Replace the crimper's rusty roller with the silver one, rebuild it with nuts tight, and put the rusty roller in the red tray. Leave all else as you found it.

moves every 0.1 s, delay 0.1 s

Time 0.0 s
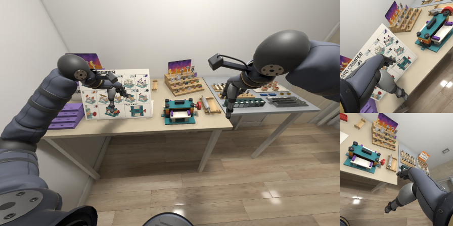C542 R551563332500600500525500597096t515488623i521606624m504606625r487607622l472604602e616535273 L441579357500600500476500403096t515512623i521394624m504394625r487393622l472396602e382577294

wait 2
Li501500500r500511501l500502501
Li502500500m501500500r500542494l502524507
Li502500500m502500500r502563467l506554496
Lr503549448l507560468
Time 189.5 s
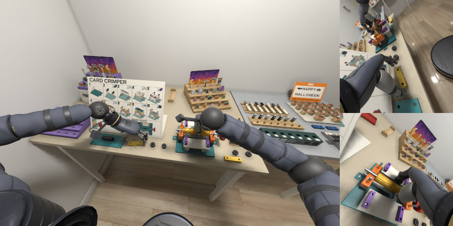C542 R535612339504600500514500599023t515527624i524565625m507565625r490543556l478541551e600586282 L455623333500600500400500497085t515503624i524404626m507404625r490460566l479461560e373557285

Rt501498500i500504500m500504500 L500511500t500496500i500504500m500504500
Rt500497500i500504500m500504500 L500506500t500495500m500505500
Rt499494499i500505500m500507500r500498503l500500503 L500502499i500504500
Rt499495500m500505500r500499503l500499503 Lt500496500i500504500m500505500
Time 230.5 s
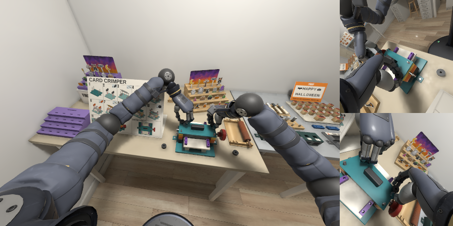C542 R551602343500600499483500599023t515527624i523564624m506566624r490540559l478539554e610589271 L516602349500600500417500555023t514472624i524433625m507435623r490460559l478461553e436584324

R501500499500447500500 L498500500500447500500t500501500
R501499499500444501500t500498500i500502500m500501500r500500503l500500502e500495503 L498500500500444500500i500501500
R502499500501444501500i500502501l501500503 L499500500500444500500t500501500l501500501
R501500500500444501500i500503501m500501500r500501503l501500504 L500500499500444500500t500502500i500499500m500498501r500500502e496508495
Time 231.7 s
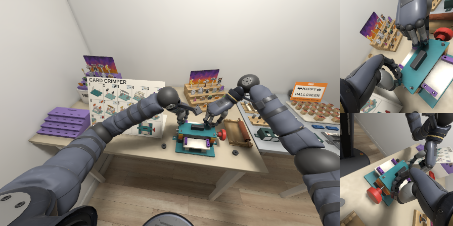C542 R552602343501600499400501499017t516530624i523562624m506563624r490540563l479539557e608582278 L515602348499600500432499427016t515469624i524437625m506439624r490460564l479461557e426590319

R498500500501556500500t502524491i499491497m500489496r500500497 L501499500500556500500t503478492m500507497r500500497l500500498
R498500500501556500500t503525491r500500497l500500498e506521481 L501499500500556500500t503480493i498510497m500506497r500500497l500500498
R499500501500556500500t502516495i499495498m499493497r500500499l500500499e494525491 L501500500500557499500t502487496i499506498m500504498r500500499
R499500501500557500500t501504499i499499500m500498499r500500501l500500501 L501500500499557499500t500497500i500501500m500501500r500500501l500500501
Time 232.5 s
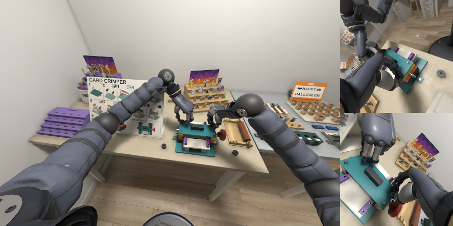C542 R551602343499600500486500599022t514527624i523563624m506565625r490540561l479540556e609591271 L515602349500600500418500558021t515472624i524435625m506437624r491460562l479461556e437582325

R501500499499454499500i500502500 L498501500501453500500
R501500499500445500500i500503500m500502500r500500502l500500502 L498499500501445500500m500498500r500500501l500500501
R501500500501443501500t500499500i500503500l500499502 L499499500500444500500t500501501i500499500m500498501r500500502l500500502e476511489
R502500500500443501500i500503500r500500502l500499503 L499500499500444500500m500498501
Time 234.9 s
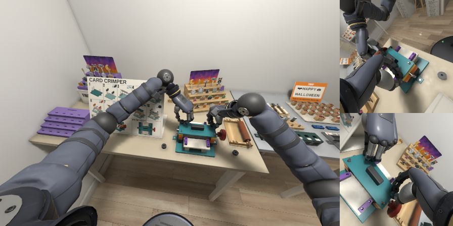C542 R551602343499600501486499599021t515527624i523562624m506564625r491540558l479539553e608592271 L515602349500600500418500557020t515471624i523434625m506437624r490461558l478460553e437581325

R500501499499461499500 L499500500500461501500i500498500
R500500499499446500500t500497500i500502500m500502500r500500501l500500501 L498500500500446501500t500503499r500500501
R501499499500443500500i501503501m500502501r500500502l500500502 L499500499500443500500t500503500m500498501r500500502l501500502e472513488
R502499500501443501500i501503501r499501504 L499501499500444499500i501499500m500498501r500499505e489520488
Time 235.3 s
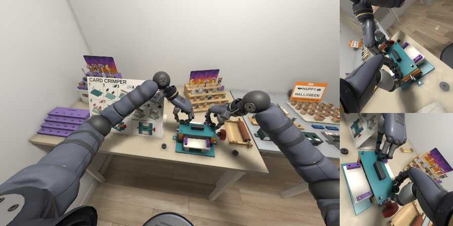C542 R552602343501600499433501574028t515524624i523566624m506568624r491540559l478539554e611589271 L515602349499600500400499502027t515475624i523431625m506433624r490461559l478461553e425586321

R501500500500444501500i501503501r499500504l500500503 L499500500500444500500l500500504
R501500500500443500500t500505500i500496500m500496500r500500505l501500505 L500500500500443500500t501495500i501503500m500504500r500499505l500500505e512511498
R501500500500442500500r500500504 L500500499500442500500
R501499500500452501500m500496500e478476527 L500500499500452500500m500504500
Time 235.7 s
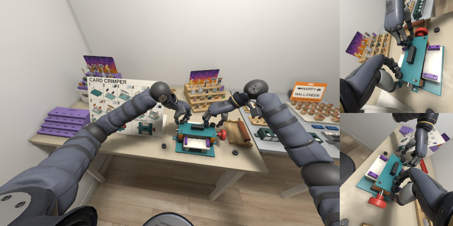C542 R552602343501600500400501498026t516526624i524566625m506567625r490540565l479539558e602582282 L515602349500600499433500426026t515474624i524432625m506434625r490460565l478461558e429592319

R500499500500475501500t499499500i500501500m500501500 L500499500501475500500t500497500i500503500
R500500500501505500500t500505499i500498500m500499500r500500499l500500499 L500500500500504501500t500495499i499501500m500501499
R499500500501534499500t501514496i499494498m500495498r500500497l500500497 L500501500499534502500t502487496i499504499m500505498r500500497l501500498
R500500500500552499500t502523492i499489496m500490496 L500500500500552501500t503478492i499508497m500509496
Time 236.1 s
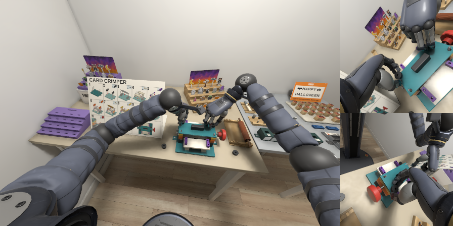C542 R552602343500600500402500479022t515528624i523564625m506565625r490540565l479539559e604581282 L515602348500600500448500414020t515471624i524435625m506437624r490459566l479461559e430592319

R499500499500557500500t503523492i499490497m500491496r500500497l501500497 L500500501500557500500t502477492i499510497m500509496r500500497l501500497
R498500500500557500500t503523492i498490497m500490496r500500497e520515472 L501500501500557499500i499511497m500509497r500500497
R498500500500557501500r500500497l501501498e510516480 L501499501500557499500i498511497l500500498
R498500500501557501500t503515496i499494498m500494498r500500499l500500499 L501499500499557499500t501485495i499507498m500506498
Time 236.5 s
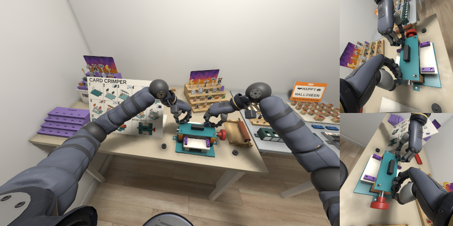C542 R552602343501600499419501559017t513530623i523561624m506563624r490540561l479539555e612587271 L515602349499600500402499482016t516469623i524436625m506439624r490460562l479461556e426588321

R498500501501557500500t501504499i500499500m500499500r500500501l500500501e495509499 L502500500499556500500t500496499i500501499m500501499r500500501l500500501
R498499501501552500500t501499500i501501500m500501500r500500502 L501499500500551499500t500501500i500499500m500499500
R499499500501531500500t501498500i500503500m500502500 L501499499500531499500t500502500i500497500m500497500
R499500500501505500500t502498500i500504500m500503500 L500500499500505500500t499502500i500497500m500496500
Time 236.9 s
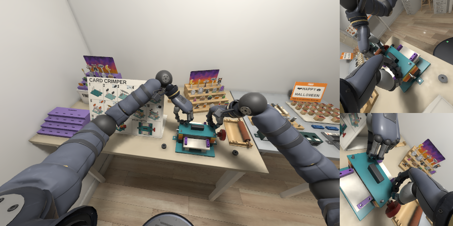C542 R551602343500600500483500599020t512528624i524562625m506565624r490540562l479540556e609590271 L515602349500600499417501555020t517471624i524434625m506438624r490460562l479461557e438583325

R499500499500476500500 L499500500501475501500
R500500499499454499500 L499500501501454501500i500501500
R501499499500446500500t501499500i500502500m500501500r500500501l500500501 L498500500500445500500t500501500i500501500m500499500e470514488
R501499500500444501500t501498500i500503500m500502500r500500502l500500502 L498500499500444499500t500502500i500499500m500498500r500500502l500500501
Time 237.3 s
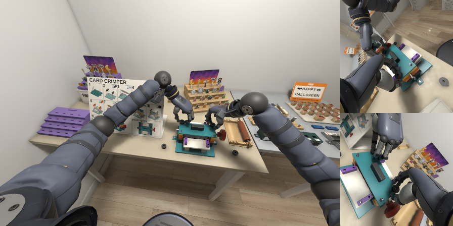C542 R551602343501600499443501582025t514527624i524566625m506567624r490540563l479540556e612588270 L515602349499600500401499515024t516473624i524433625m506434624r490460562l479461557e428587321

R502499500500444501500 L499500499500444499500
R501499500501443501500t501501501i500500501m500499501r500500503l500500502 L500500500500444500500t499499501i500500501m500500501r500500503l500500503
R501500500501442501500t501503501i500497501m500497501 L500500500500443500500t499496501i500503501m500503501
R501500500500443500500t500504501m500496501 L500499500500443500500
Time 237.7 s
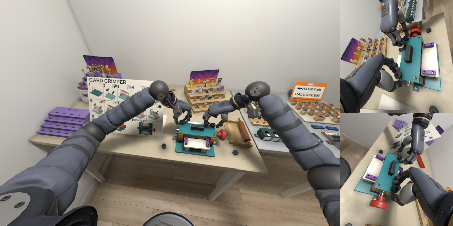C542 R552602343500600500401500511027t515526624i524568625m506568625r490540566l479539559e605583280 L515602349500600500423499436026t515474624i524432625m506433625r490460565l479461559e426590320

R500499500500461500500t500501500i500499500m500500499e479482523 L500499500500460500500t500497499i500501500m500501500
R500499501500485500500t501508498i499497499m500498499r500500498l500500499 L500500499500484500500t501490497i499504499m500503499r500500499l500500499
R500500500t501517494i499493497m500494497r500500497l500500497 L500500499t501498499i500502500m500501500r499500500l500501500
Rt502524491i499490496m500490496r500500497 L501500500500500501500t501498500i500502500
